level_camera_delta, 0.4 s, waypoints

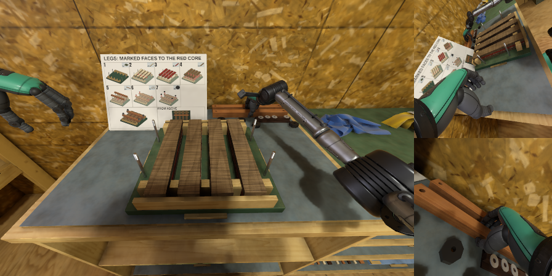R 206 328 610, -1 97 26, -2 -26 97, 27, tips 15 27 124, 21 68 125, 4 69 125, -12 71 121, -27 67 109. L -390 183 283, 0 100 0, -90 0 -44, 55, tips 15 -12 124, 21 -82 126, 4 -81 125, -13 -82 122, -28 -84 109. Base. Head 0 26. Camera 741, 0 63 78, 100 0 0

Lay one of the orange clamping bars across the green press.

R500466500500500500484t504538483i499476491m500486495r501494499l500498500 L500500500500500500499t500500500i500500500m500499500r500500500l500500500
